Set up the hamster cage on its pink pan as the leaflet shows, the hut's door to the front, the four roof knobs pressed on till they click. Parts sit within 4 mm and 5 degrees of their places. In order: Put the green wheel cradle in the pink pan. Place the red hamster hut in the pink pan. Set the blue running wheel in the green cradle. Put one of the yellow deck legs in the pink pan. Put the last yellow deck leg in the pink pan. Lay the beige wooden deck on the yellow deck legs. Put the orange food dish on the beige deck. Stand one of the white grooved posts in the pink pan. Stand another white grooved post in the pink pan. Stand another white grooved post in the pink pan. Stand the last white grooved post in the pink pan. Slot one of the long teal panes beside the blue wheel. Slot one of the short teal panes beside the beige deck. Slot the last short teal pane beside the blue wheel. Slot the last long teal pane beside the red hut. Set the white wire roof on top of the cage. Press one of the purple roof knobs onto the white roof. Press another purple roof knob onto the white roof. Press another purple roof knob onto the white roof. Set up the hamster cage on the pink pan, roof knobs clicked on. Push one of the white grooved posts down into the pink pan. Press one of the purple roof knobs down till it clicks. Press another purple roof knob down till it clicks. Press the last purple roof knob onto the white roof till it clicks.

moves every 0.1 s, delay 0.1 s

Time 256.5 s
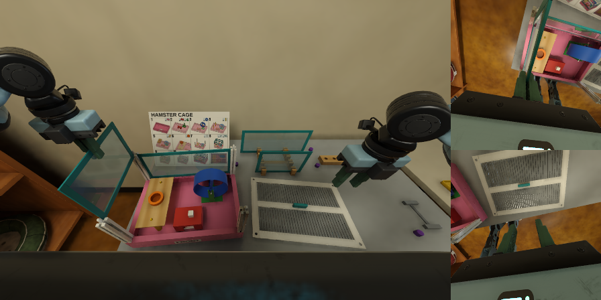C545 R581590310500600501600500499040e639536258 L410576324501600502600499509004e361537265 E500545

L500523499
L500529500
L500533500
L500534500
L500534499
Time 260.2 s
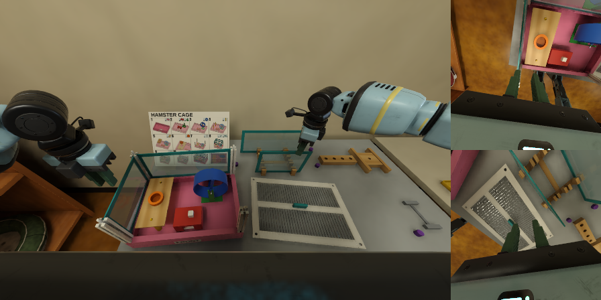C545 R573609362501600502540498591028e610540297 L416589311500600502600499501024e358541259 E500545

R495512527501482500500
R495512526501481500500
R496514520501483500500
R498516512501485500500
R500516506501489500500
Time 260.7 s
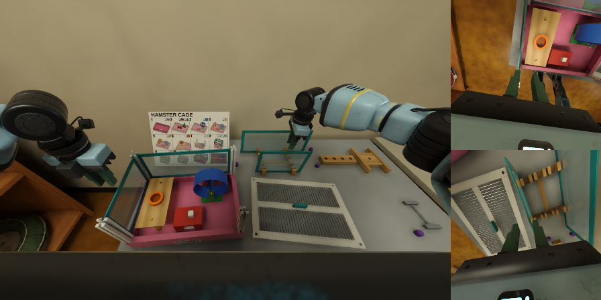C545 R570616375500600503508497600028e599547304 L416589311501600502600499501024e358541259 E500545

R500515502501495500500
R500511500
R500505500
hold
hold
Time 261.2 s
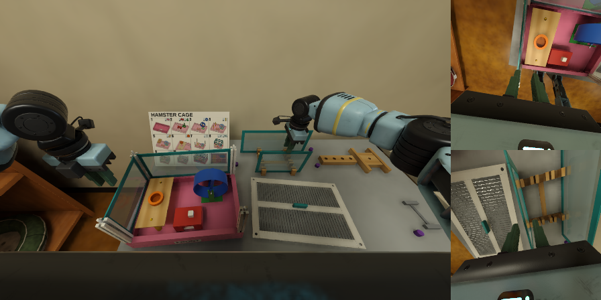C545 R570621376500600504501496600028e598549304 L416589311501600502600499501024e358541259 E500545

R499507500501499500500
R499515500e498504500
R499522499501500499500
R500523500
R500520500
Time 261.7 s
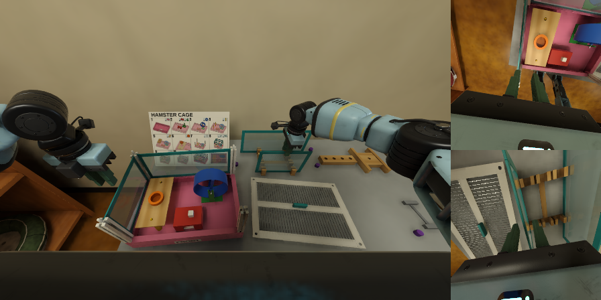C545 R570630376501600505500495600028e596553305 L416590312501600502600499501024e358541259 E500545

R500512501
R500506500
hold
hold
R500500500500500500472
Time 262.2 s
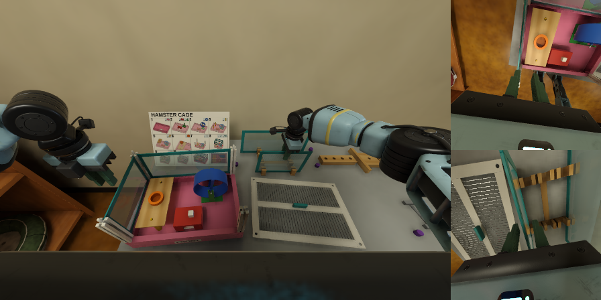C545 R570633376501600505500495600028e596555305 L416589312501600502600499501024e358541259 E500545

hold
hold
hold
hold
hold
hold
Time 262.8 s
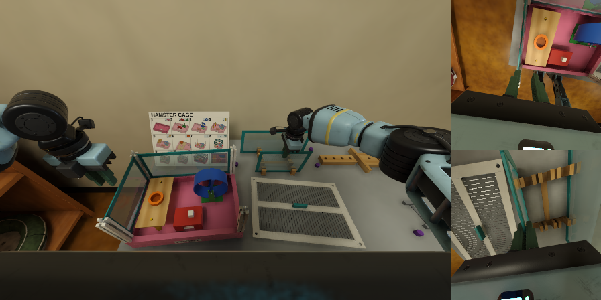C545 R570633376501600505500495600004e596555305 L416589311501600502600499501024e358541259 E500545

hold
R501500502
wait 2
R500500501501500500500
hold
R500498501
R500491501
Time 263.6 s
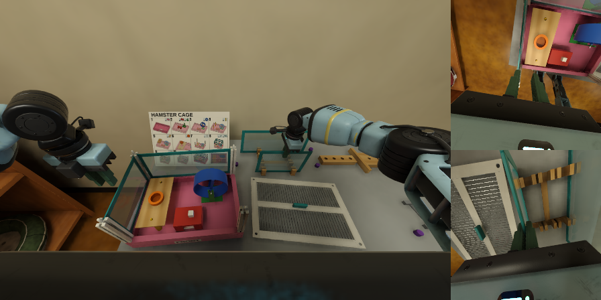C545 R570633376501600504500496600004e595555305 L416589311501600502600499501024e358541259 E500545

R500480501
R500467501501502500500
R500457501501505500500e508475498
R498453500501511500500e507473498 L500500500
R495456496499516500500e504476498
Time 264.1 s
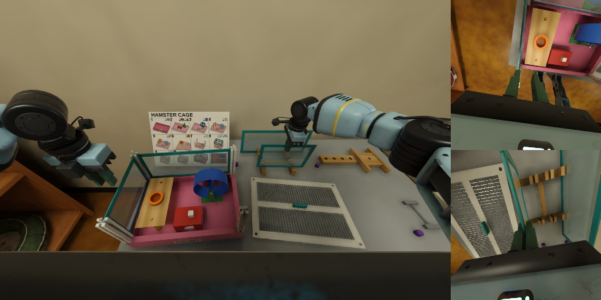C545 R570617376501600505506494600004e599545304 L416589311501600502600499501024e358541259 E500545

R492459494499518501500e503478498
R489461492499517501500
R486464489499517500500
R482466486499518500500
R478469484499518500500
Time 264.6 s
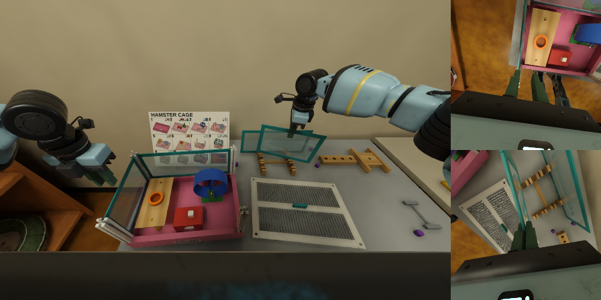C545 R564596372502600504538496592004e600534302 L416589311501600502600499501024e358541259 E500545

R475471482499518500500
R472475479499517501500e497482498
R469477477500518501500
R467479475500518500500
R465480474499518500500
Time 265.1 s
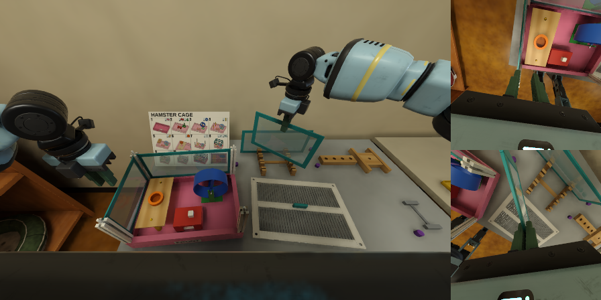C545 R549581361502600503567496574004e598525301 L416589311501600502600499501024e358541259 E500545

R465480475499518501500
R465480475499518501500e487483500
R465480474499518501500e485482500
R465481474500517501500e484483500
R465481474500517501500e482484501
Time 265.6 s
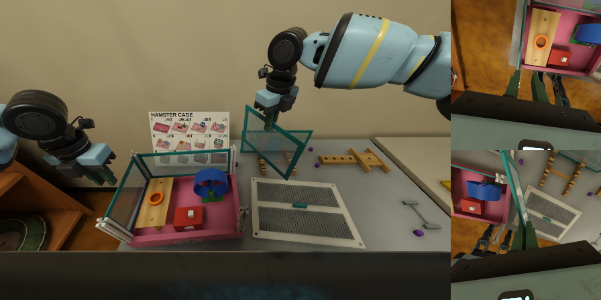C545 R529571347501600501588498547004e591517302 L416589312501600502600499501024e358541260 E500545

R465480475500518500500e481483500
R466483476499518500500e479484500
R469486478499517501500e481486499
R479497484500515501500
R489510492500511501500
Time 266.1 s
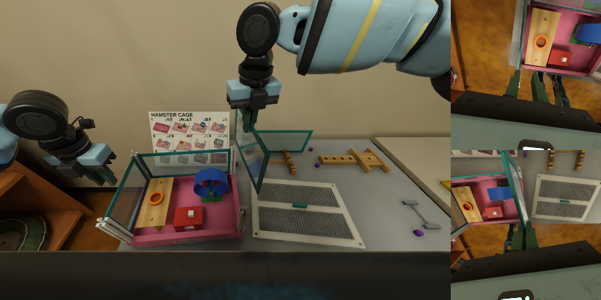C545 R511562334500600501599499516004e581509302 L416589312501600502600499501024e358541260 E500545

R496515498500506501500
R499513500
R500508500
hold
hold
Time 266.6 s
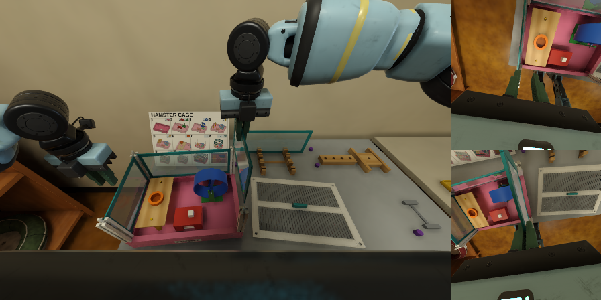C545 R509568333500600501600500508004e581511303 L416590312501600502600499501024e358541260 E500545

hold
hold
R501502501
R501504501499501500500
R500505500
R500505500
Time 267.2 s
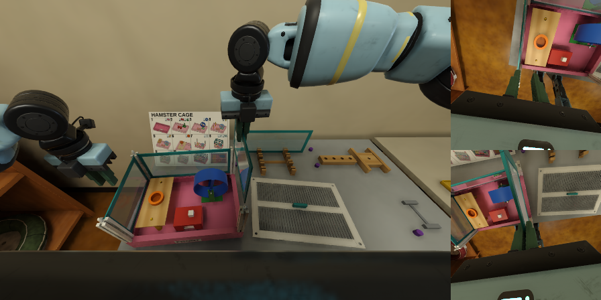C545 R510569334500600500600500507004e581512303 L416590312501600502600499501024e358541260 E500545

R500505500
R500505500
R500505500
R500505500
R500505500
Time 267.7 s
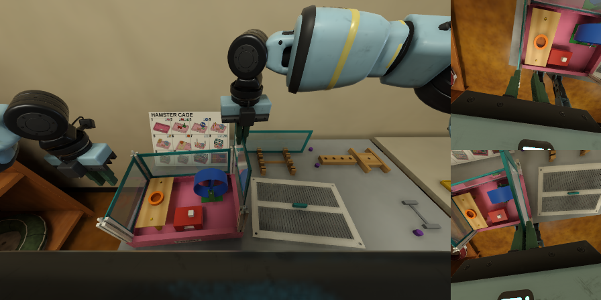C545 R510572334500600500600500507004e581514304 L416590312501600502600499501024e358541260 E500545

R500505500
R500505500
R500505500
R500505499
R500505499500499500500
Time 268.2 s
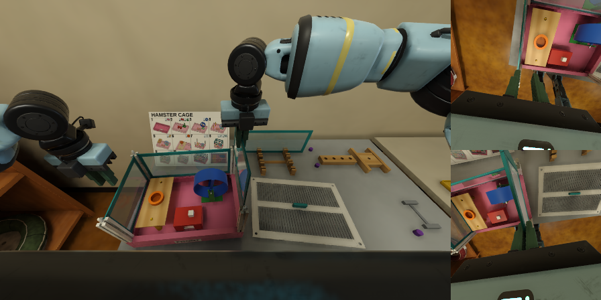C545 R510575334500600500600500507004e581515305 L416590312501600502600499501024e358541260 E500545

R500503500
hold
hold
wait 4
R500500499
hold
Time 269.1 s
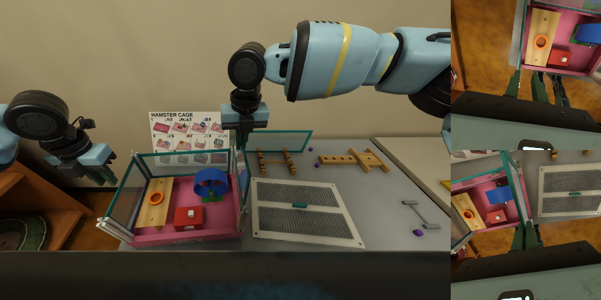C545 R510577333500600500600500508004e581516305 L416590312501600502600499501024e358541260 E500545

hold
hold
R500508500e499500501
R500518500e499504502
R500527500
